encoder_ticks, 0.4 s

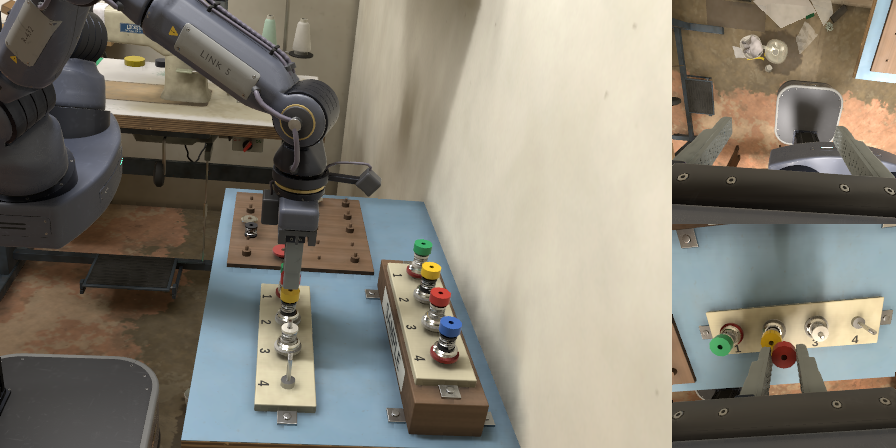R joints 25 33 -1 75 -19 64 -18, 493 -464 956, 0 0 -100, -2 -100 0, 25. L joints -21 1 -4 105 -19 80 21, 356 206 1124, 0 0 -100, 0 -100 0, 110. Torso joints 530. Base. Camera 430 -1270 1451, 13 88 -46, 99 -9 11
2337,2427,2032,2906,1831,2771,1846,25,1813,2061,1998,3242,1827,2962,2283,110,530,0,0,2048

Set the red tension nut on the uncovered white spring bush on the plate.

2394,2473,2029,2825,1845,2783,1775,16,1813,2061,1999,3242,1827,2962,2283,110,530,0,0,2048
